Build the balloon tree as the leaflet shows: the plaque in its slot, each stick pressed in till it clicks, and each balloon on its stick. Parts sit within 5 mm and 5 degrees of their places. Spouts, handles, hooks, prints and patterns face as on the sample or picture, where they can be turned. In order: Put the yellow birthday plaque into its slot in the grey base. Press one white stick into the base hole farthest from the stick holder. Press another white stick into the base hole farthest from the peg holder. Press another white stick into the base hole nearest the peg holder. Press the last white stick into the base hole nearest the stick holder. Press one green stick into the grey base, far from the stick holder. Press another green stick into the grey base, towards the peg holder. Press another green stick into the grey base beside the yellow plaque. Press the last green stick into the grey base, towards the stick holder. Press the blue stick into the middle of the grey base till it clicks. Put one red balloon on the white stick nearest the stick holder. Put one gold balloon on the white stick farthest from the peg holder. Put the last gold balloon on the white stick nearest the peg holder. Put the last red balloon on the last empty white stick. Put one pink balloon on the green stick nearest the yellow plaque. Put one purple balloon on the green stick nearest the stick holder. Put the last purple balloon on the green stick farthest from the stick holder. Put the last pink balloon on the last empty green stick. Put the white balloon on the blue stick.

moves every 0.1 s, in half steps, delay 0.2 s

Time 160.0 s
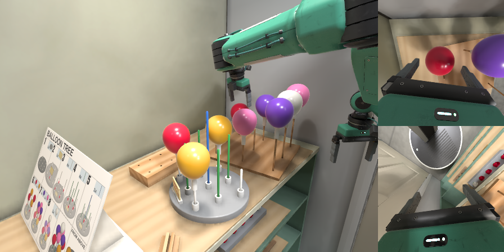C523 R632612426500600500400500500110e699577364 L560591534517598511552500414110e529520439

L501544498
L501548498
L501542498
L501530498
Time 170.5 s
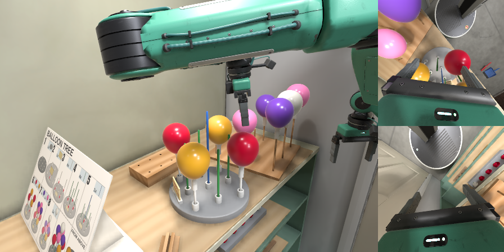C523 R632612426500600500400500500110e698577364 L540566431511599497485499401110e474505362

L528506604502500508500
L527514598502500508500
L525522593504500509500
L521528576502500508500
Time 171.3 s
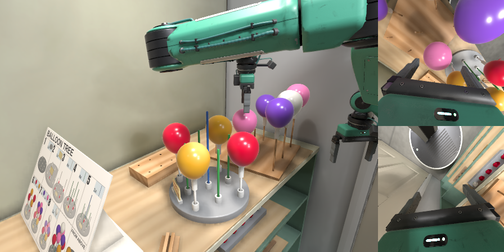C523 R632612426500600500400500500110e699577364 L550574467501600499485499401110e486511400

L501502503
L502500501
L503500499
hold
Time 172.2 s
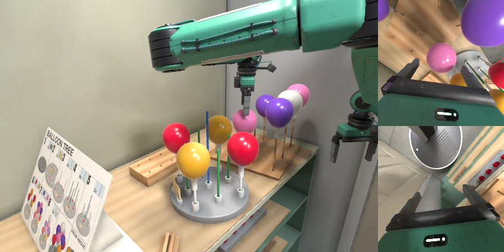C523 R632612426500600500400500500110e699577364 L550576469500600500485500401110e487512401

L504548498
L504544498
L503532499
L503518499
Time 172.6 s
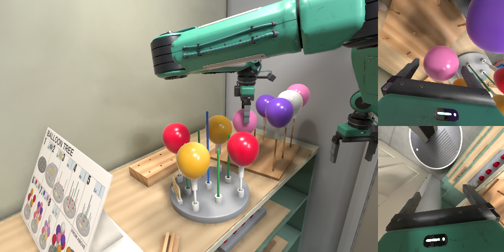C523 R632612426500600500400500500110e699577364 L550586468500600500485500401110e488517401

hold
L501502498
L501500498500500500475
hold
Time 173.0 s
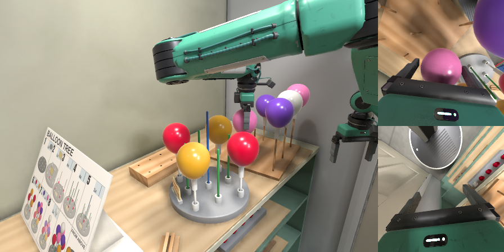C523 R632612426500600500400500500110e699577364 L550590468500600500485500401110e489518401

hold
hold
hold
hold
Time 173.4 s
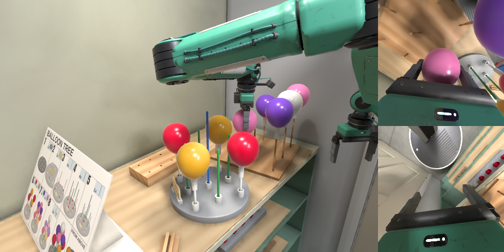C523 R632612426500600500400500500110e699577364 L550590468500600500485500401086e489518401

L503490499500500500497
L503482499
L503470499
L501458498
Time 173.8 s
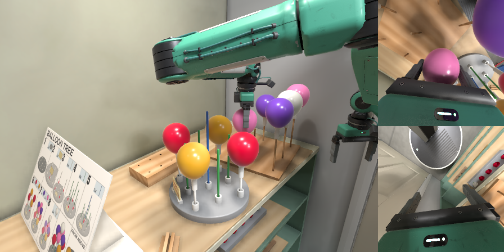C523 R632612426500600500400500500110e699577364 L550588468500600500485500401084e488517401

L495444497500500500497
L487434495
L474426492
L462424490
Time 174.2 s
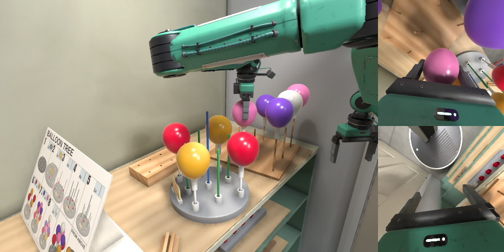C523 R632612426500600500400500500110e699577364 L548577468500600500485500401082e486512399

L449422485
L442422481500500500497
L436426475500500500508e476456449
L434432471
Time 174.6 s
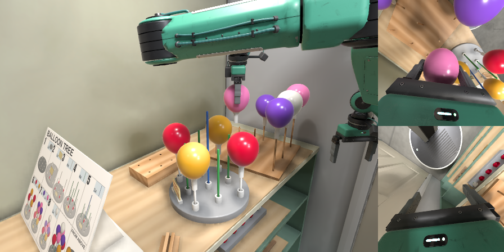C523 R632612426500600500400500500110e699577364 L537560465500600500485500401080e481503391

L431440463500500500508
L429450455
L427466447
L427480438
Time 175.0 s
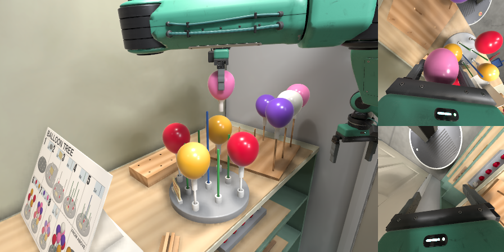C523 R632612426500600500400500500110e698578364 L521547457501600501485501401080e476496376

L431492431
L435500424e495496405
L443508419e499496401
L451516417e505500399
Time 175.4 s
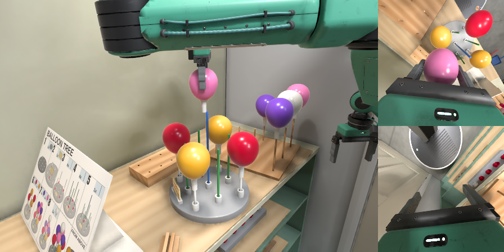C523 R632612426500600500400500500110e698577364 L503545440500600501485501401079e473495355

L460526417
L467532421
L475532435
L484528452
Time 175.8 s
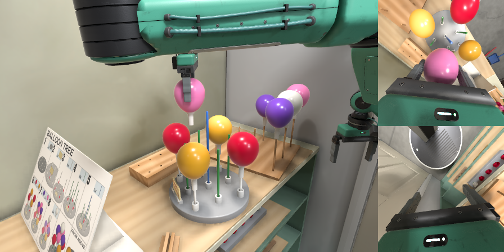C523 R632612426500600500400500500110e699577364 L494552423500600501485501401079e475496333

L491522467
L498512480
L501504491
L502500497
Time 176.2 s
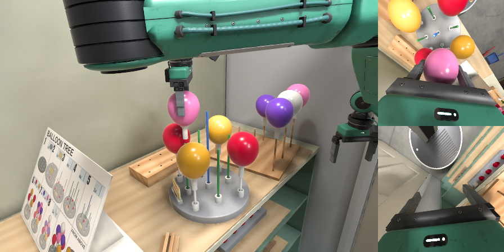C523 R632612426500600500400500500110e699577364 L492556416500600500485500401079e478496325

hold
hold
L503498499
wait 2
L504500498499500502500
L504504498
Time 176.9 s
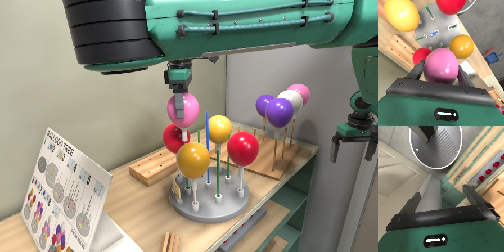C523 R632612426500600500400500500110e699577364 L492557416500600500485500401079e478496324

L502508497498500503500
L501508498498500503500
L501508498
L504508498499500502500
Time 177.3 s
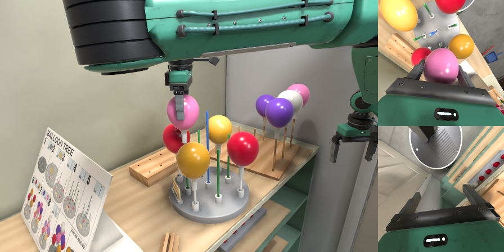C523 R632612426500600500400500500110e699577364 L491558416498600499485499401079e478497325

L504506498
L503506499
L503508499
L503512499
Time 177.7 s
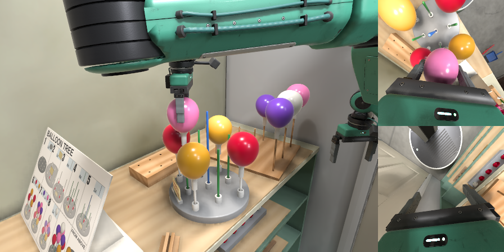C523 R632612426500600500400500500110e699577364 L491560415498600499485498401080e478497325

L503512499500500500508
L503510499500500500508
L504510498500500500508
L504510498500500500508
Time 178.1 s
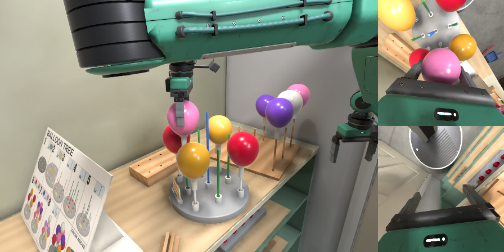C523 R632612426500600500400500500110e699577364 L491563416498600499485498401089e477498325

L503510499500500500508
L503508499500500500508
L503508499500500500508
L503510499499500502508
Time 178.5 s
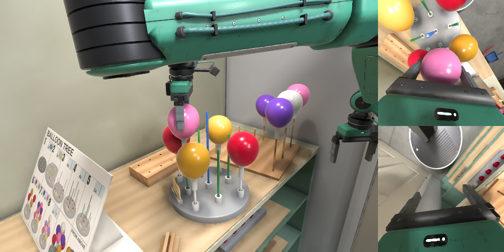C523 R632612426500600500400500500110e699577364 L491566415498600499485498401093e477498325

L503514499499500502508
L503498499500500500508
hold
L500498500500500500508
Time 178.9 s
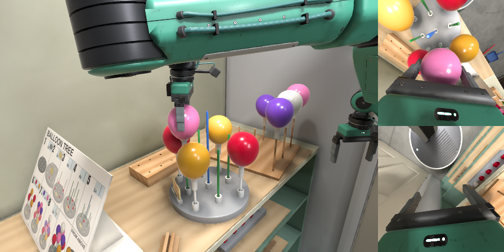C523 R632612426500600500400500500110e699577364 L492566415497600498485498401094e477498326

hold
hold
hold
L504498498500500500516
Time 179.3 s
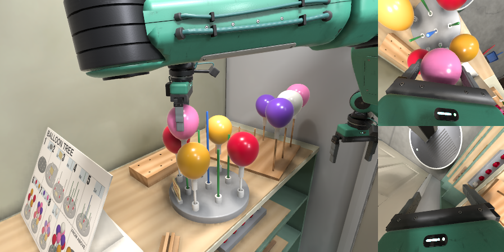C523 R632612426500600500400500500110e699577364 L491566416498600499485498401094e477498326

hold
hold
hold
L504494500
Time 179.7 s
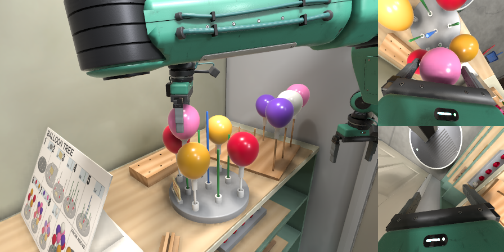C523 R632612426500600500400500500110e699577364 L491566415498600498485498401110e477498325

L504488500
L504480500
L509466501500498500500
L516454504500496500500
L531448511500494500500
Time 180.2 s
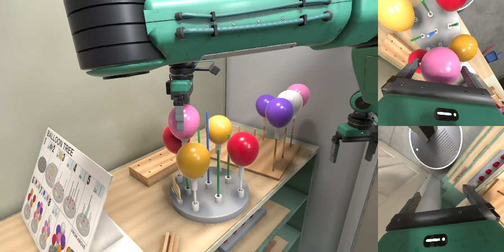C523 R632612426500600500400500500110e699577364 L492563416498600498485498401110e477498325

L546448517500492500500
L562460524500490500500
L577474530500486500500
L589490535500484500500
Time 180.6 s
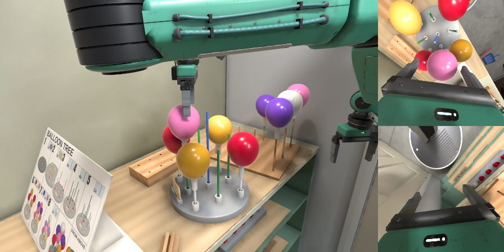C523 R632612426500600500400500500110e699577364 L499552418498600499491498400110e476497331

L594502538501484498500e489504579
L596510537501484498500e492504586
L597510535502484501500
L597512535502484501500
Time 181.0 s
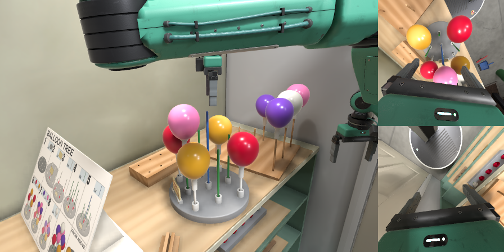C523 R632612426500600500400500500110e699577364 L521552427499600498504498400110e474498349

L598512538501484498500
L598512538501484498500
L596512537501484498500e523512608
L596512537501484498500
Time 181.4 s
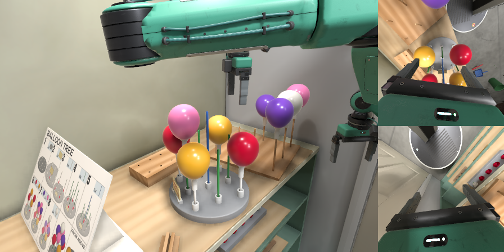C523 R632612426500600500400500500110e699577364 L539554434499600499515499401110e475502372

L596512537502484501500
L594512533502484501500
L588510532501484498500
L573508526501488498500
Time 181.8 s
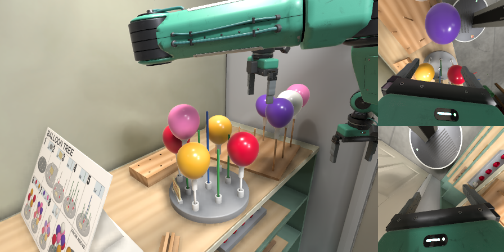C523 R632612426500600500400500500110e699577364 L560557442499600499527499404110e484506396

L555506520503492499500
L537504512503494499500
L522502506500496500500
L511500501
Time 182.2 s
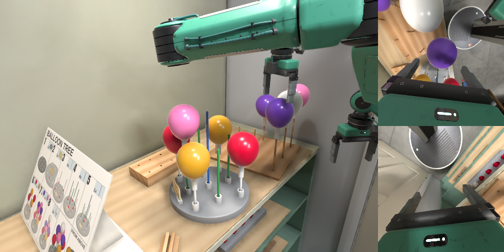C523 R632612426500600500400500500110e699577364 L574559448500600500535500406110e491509408

L504498500
L503498499
hold
hold
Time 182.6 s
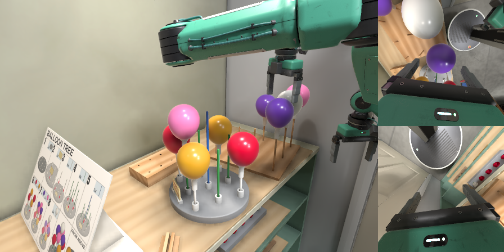C523 R632612426500600500400500500110e699577364 L576559449500600500536500407110e492509410

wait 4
L502508497
L502520497
L499534497
L499544497
L501546498
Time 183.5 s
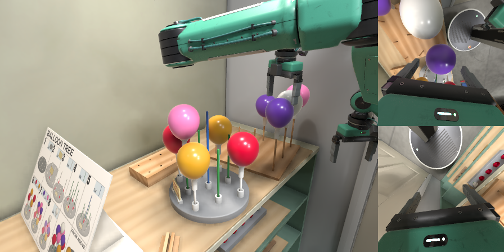C523 R632612426500600500400500500110e699577364 L576563449500600499536500407110e492511409

L501544498
L503532499
L504520498
L503508499
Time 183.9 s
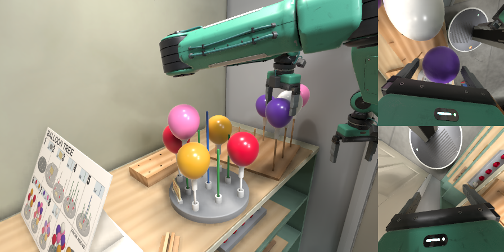C523 R632612426500600500400500500110e699577364 L576573448500600499536499407110e493517408

hold
hold
L502498497500500500475
hold
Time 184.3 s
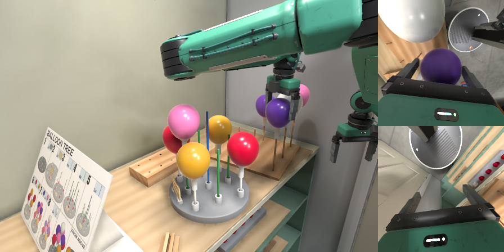C523 R632612426500600500400500500110e699577364 L576575449500600500536500407110e493517408

hold
hold
hold
hold
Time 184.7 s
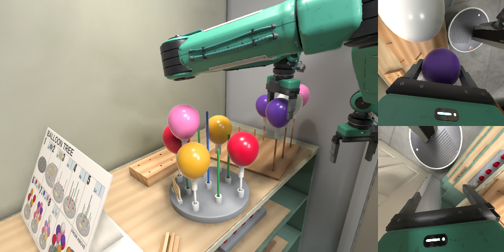C523 R632612426500600500400500500110e699577364 L576575448500600500536500407086e493517408

L503492499500500500497
L503482499
L501468498500500500496e497476505
L498456499
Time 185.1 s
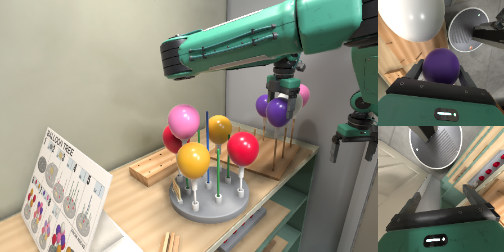C523 R632612426500600500400500500110e699577364 L576572448500600500536500407083e493517408

L489446499500496500500
L475440495500494500500
L454444492500490500497
L436450491500488500496
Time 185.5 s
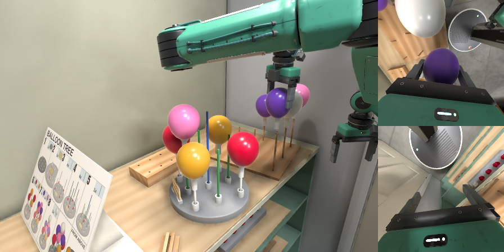C523 R632612426499600500400499500110e699577364 L571560448500600500539500408082e490509406

L417456487500484500500
L405462485500480500500
L401464485500480500500
L400464486499480502500
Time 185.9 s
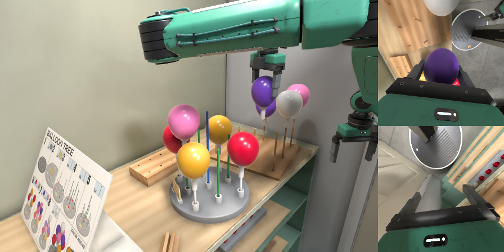C523 R632612426500600500400500500110e699577364 L555552446501600500550500413079e481503390

L400468489499480502500
L401474487499480502500e480480417
L401484487499480502500e484486419
L404498487500480500500e491494428
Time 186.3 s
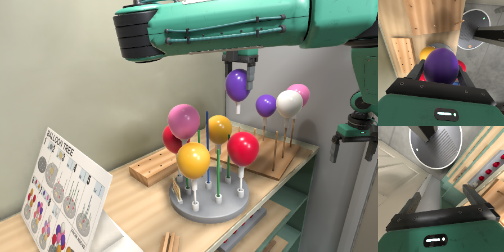C523 R632612426500600500400500500110e699576364 L532546443500600500562499422080e475499371

L411520486500480500500e494504434
L421534489499482502500
L436542491501484503500
L454542492501486503500
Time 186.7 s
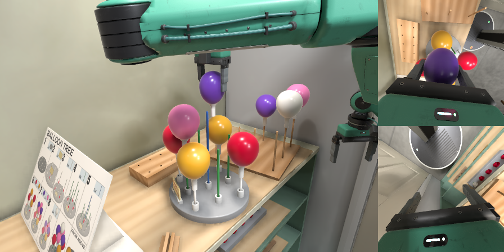C523 R632612426500600500400500500110e699577364 L511549441501600499573499432080e474499356

L472530496
L486516497500496500500
L496508500
L500502500
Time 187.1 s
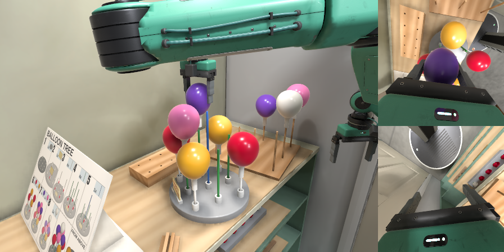C523 R632612426500600500400500500110e699577364 L503557440501600499578499437080e474501352

hold
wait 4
L504498500
hold
hold
